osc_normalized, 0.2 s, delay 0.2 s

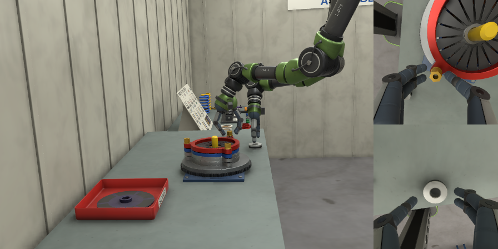R 426 -300 53, 0 0 -100, -7 -100 0, 72, tips 0 -45 145, 12 44 146, -12 44 146. L 527 -91 131, -9 0 -100, 98 18 -9, 34, tips 0 26 145, 12 -25 146, -12 -25 147. Base. Camera 437 1609 519, 15 -97 -20, -99 -14 -6

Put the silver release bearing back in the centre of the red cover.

[0.000, 0.000, 0.000, 0.000, 0.000, 0.000, -0.15, 0.000, 0.000, 0.000, 0.000, 0.000, 0.000, 0.000, 0.000, 0.000, 0.000, 0.003, -0.002, -0.002, -0.003, 0.692, 0.46, 0.000, 0.000, 0.000, 0.000, 0.000, 0.000, 0.000, 0.000, 0.000, 0.000, 0.000, 0.000]
